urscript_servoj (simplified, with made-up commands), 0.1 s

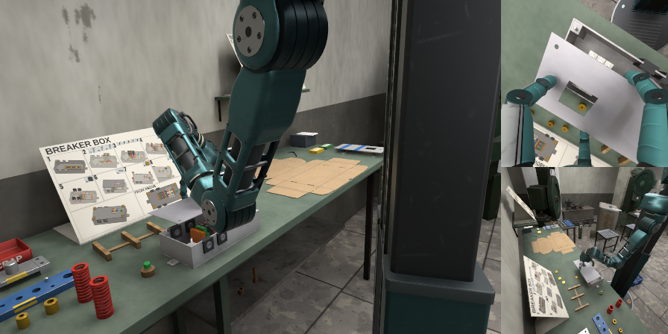R joints 33 22 109 -52 -107 -129, 359 -312 112, -7 -17 -98, 37 91 -18, 126, tips 0 -59 156, 66 38 152, -68 39 152. Torso joints 712. Base. Camera -31 483 433, 31 -91 -27, -95 -31 -6
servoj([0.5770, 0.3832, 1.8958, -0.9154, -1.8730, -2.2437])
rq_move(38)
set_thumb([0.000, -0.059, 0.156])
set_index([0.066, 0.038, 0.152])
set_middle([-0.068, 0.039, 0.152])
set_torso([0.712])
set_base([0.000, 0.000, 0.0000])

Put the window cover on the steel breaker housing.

servoj([0.5850, 0.3535, 1.9396, -0.9116, -1.8787, -2.2574])
rq_move(63)
set_index([0.040, 0.023, 0.155])
set_middle([-0.042, 0.024, 0.156])
set_base([0.000, 0.000, 0.0001])
